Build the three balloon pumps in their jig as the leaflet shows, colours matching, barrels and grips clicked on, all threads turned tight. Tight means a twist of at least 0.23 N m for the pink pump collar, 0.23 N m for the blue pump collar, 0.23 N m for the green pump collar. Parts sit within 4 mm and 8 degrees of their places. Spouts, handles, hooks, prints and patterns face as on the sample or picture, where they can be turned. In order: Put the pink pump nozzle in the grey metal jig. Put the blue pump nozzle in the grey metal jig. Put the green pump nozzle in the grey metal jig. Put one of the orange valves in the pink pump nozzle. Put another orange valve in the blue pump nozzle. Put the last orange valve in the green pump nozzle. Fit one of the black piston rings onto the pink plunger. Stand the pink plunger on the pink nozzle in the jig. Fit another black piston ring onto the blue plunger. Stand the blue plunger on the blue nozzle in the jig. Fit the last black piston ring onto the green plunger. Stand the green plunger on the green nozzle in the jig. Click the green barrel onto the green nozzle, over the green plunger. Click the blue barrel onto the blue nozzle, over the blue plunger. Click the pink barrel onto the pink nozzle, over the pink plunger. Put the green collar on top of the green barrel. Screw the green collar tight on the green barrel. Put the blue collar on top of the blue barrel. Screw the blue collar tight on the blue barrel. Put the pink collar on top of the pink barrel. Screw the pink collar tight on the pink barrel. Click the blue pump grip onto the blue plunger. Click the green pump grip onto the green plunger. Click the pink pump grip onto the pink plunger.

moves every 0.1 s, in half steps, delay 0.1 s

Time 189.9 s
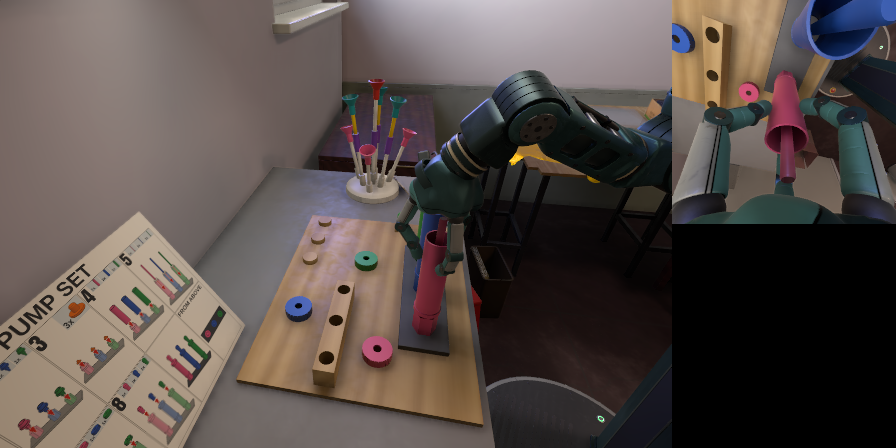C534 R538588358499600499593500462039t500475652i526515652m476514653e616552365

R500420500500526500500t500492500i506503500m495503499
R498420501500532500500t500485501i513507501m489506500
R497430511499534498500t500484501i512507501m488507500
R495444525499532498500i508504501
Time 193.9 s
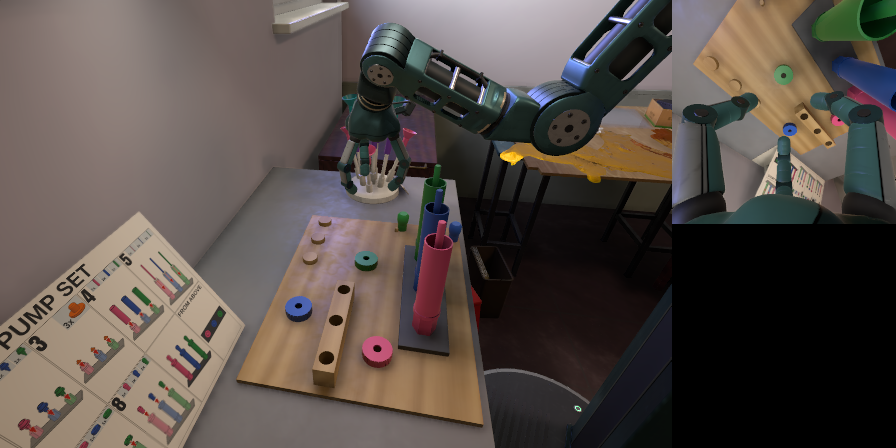C534 R516582405499600501514501401070t500457653i538522652m463522652e581544380

R504586499
R504594499
R502598499
R498598501
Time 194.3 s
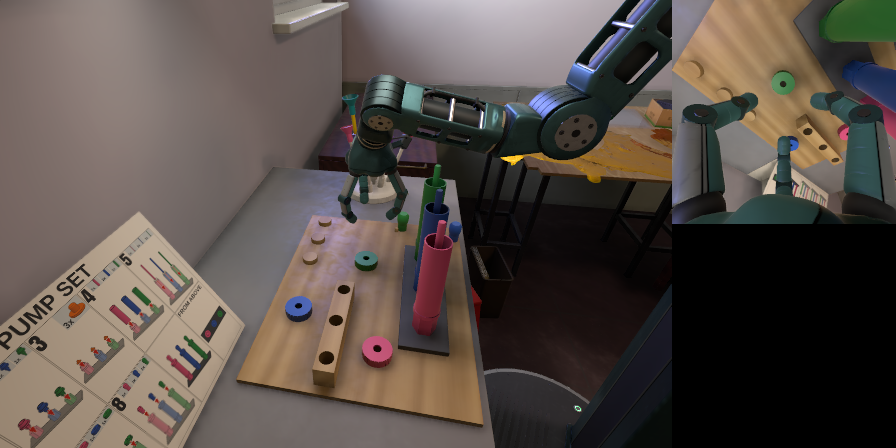C534 R516600405500600500514500401070t500457653i538522652m463522652e584546380

R498586501
R500574500
R502550499
R500528500
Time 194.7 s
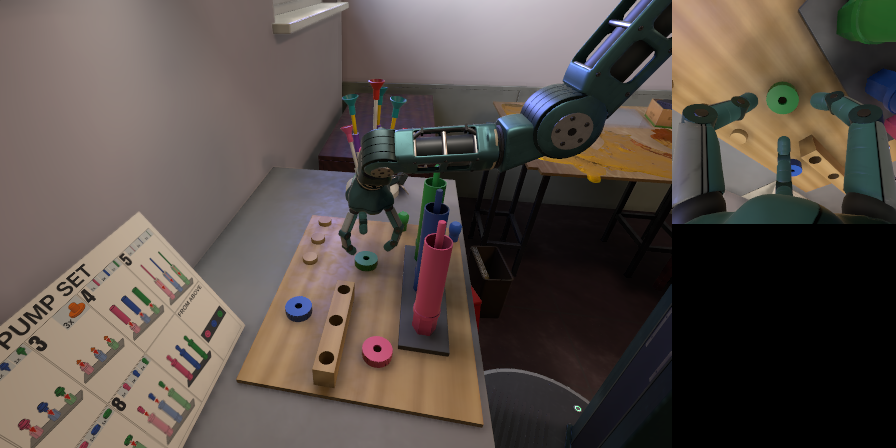C534 R516621405500600500514500401070t500457653i538522652m463522652e582545380

R500514500
hold
hold
hold
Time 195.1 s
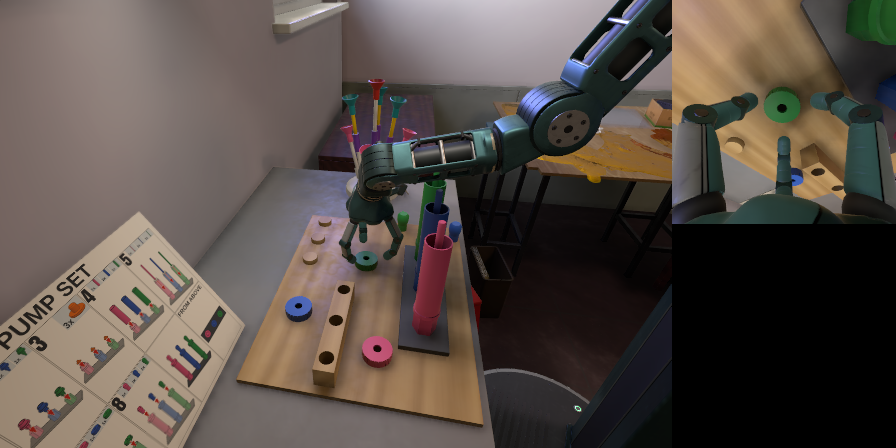C534 R516623405499600501514501401070t500457653i538522652m463522652e581544380

R499512503499500498500t500505500i496498500m504498500
R497524503
R497528503t500505500i496498500m504498500
R499524503t500505500i496498500m504498500
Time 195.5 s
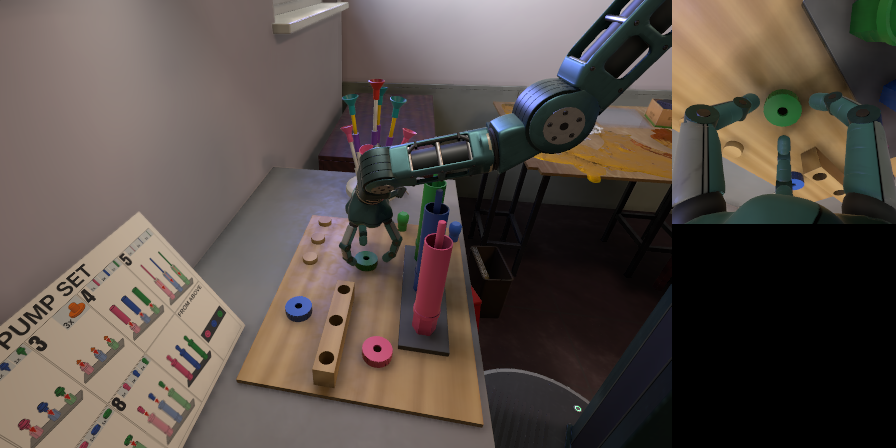C534 R516626405500600500514500401064t500460653i536521652m465520652e579543381

R498518501t500505500i496498500m504498500
R498512501t500505500i496498500m504498500
Rt500505500i496498500m504498500
R500500500t500505500i496498500m504498500
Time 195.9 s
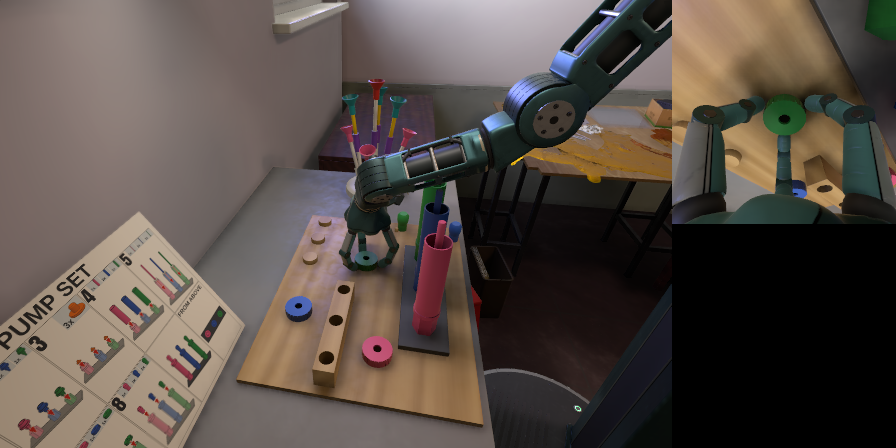C534 R516630406500600500514500401054t500466653i531518652m469518652e576541381

Rt500505500i496498500m504498500
Rt500503500i496498500m504498500
R500498500t500505498i494497498m506497498
R500484500t500512495i485491494m515491494
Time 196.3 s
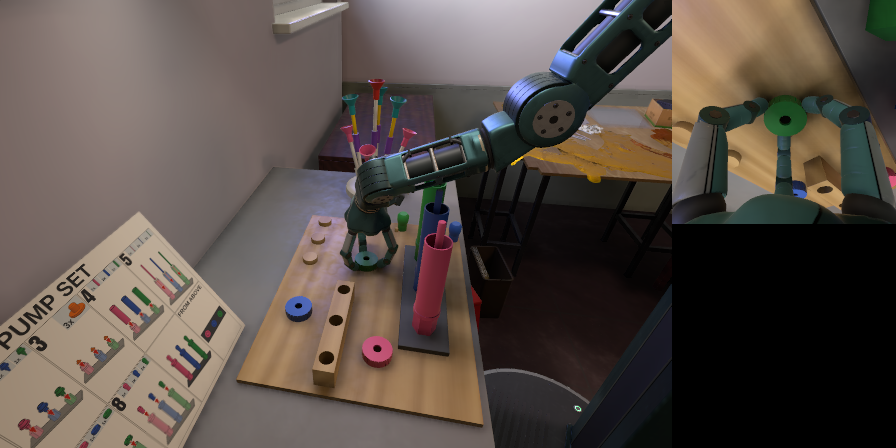C534 R516630406500600500514500401047t500470653i529517653m472516653e576541381

R500466500t500519492i477487489m524486489
R502442499t500520492i476486489m524486488
R501420502t500519492
R499404503
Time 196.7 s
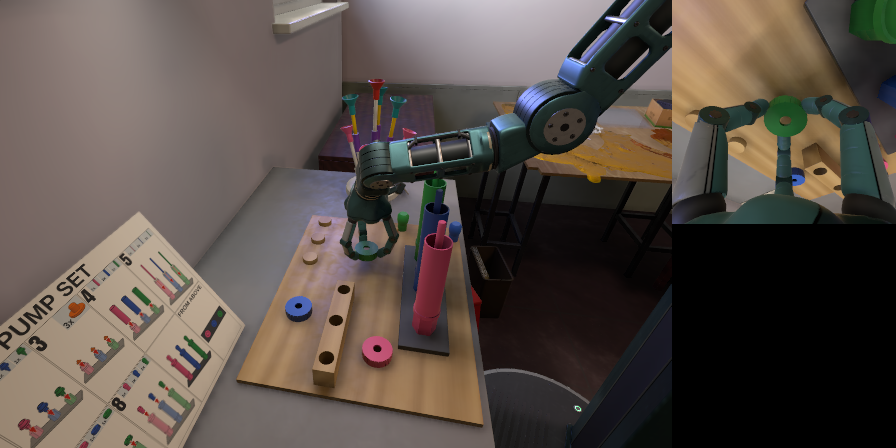C534 R516621406500600500514500401044t500472652i527516652m473516652e580544381

R499398503
R497396505
R498398507499502498500
R495396510
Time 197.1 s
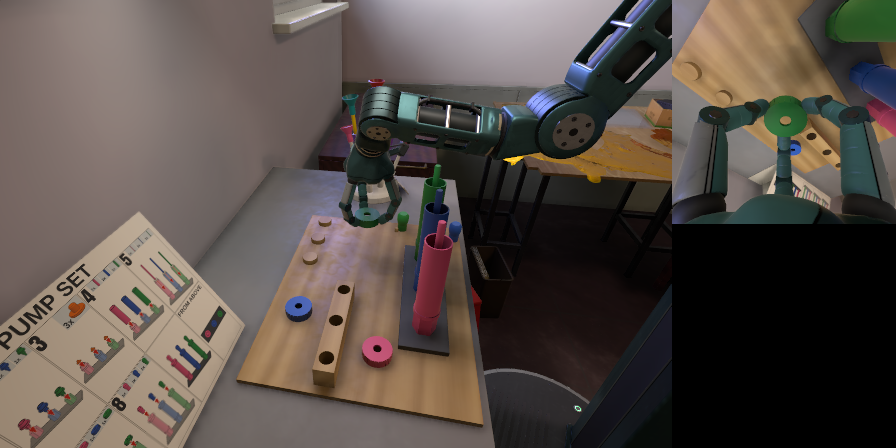C534 R515599406500600500514500401044t500472652i527516652m473515652e584545381

R493396513
R491398518
R489404524
R485420532
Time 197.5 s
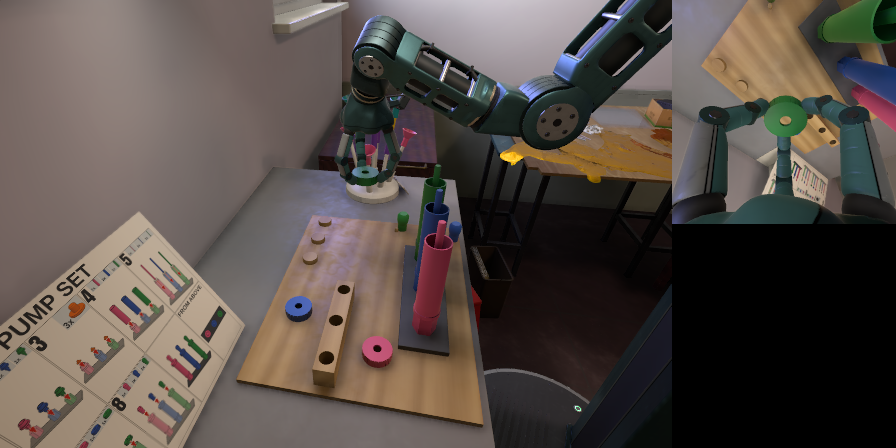C534 R514576409500600500513500401044t500472652i527516652m473515652e578543382

R482442537
R484468536
R488488529
R495498516
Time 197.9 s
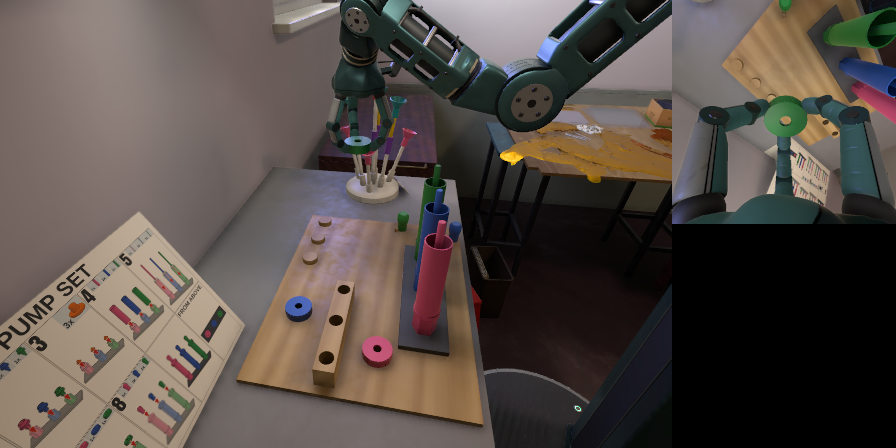C534 R510565417500600500513500401044t500472652i527516652m473515652e571537387

hold
hold
hold
B497500500
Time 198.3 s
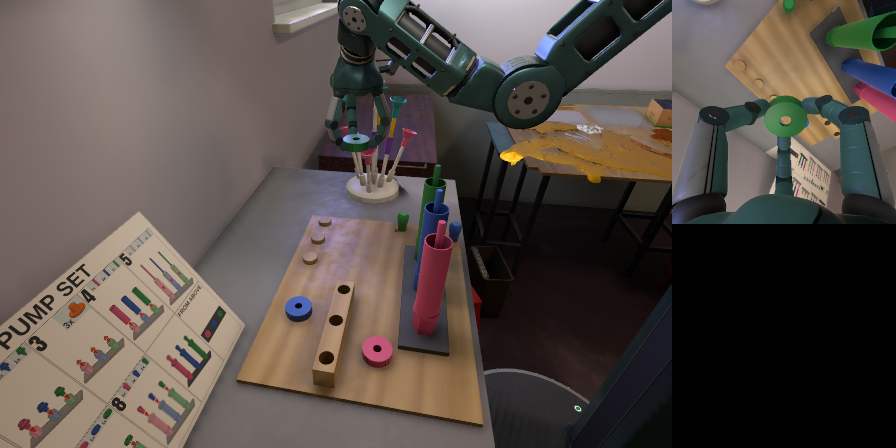C534 R510565418500600500513500401044t500472652i527516652m473515652e570536388

B487500500
B473500500
B459500499
B449500499
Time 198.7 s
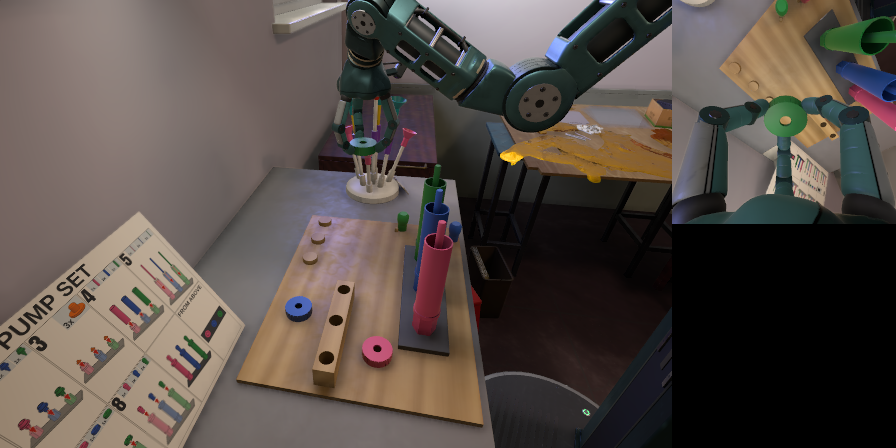C534 R515566415501600500513500401044t500472652i527516652m473515652e575536385

B442500499
B440500499
B441500499
B447500499
